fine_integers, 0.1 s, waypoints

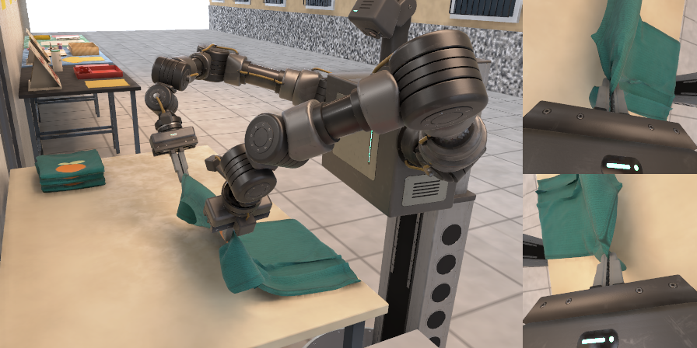R 537 -128 146, -14 56 -82, 99 12 -9, 2. L 500 193 146, 0 -58 -82, -99 -12 9, 4. Base. Camera 701 972 583, -30 -88 -36, -95 31 1
53684,-12811,14597,-17503,-19130,-4506,230,50027,19270,14597,19869,-17123,5382,449,0,0,0

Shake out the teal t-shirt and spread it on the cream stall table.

53664,-12884,14573,-17498,-19141,-4507,0,50043,19285,14624,19864,-17033,5361,0,-15,0,1
